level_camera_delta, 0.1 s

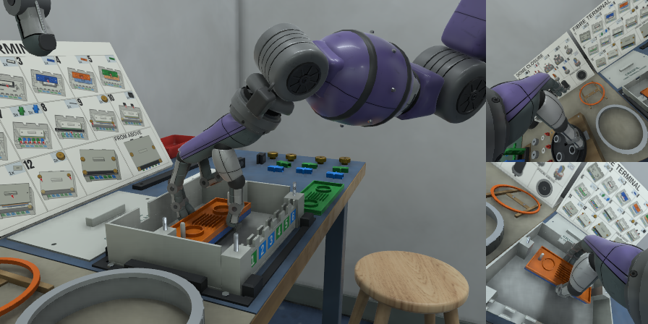R -48 208 530, 0 100 0, -91 0 42, 54, tips 15 12 124, 24 81 125, 6 81 125, -10 42 56. L -162 -10 261, 0 100 0, 90 0 -43, 96, tips 15 12 123, 21 -106 124, 4 -106 125, -13 -107 122. Base. Camera 245, 0 25 97, 100 1 0

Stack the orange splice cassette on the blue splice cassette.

R500501500500500500502t500499501i500502500m500501500r500501500 L500500500 B500500500
